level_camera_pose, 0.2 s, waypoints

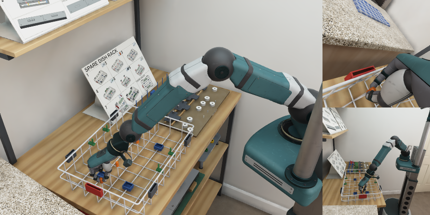R -215 898 809, -2 100 -1, -100 -2 -3, 1, tips 15 35 124, 16 56 125, 7 45 63. Base. Camera 998, 0 58 81, 100 0 0
R446724452498600499400498497001t500500500i500500500m500500500 B500500500

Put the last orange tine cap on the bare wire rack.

R446726452499600499400499496000t501507498i501494498m500499501 B500500499
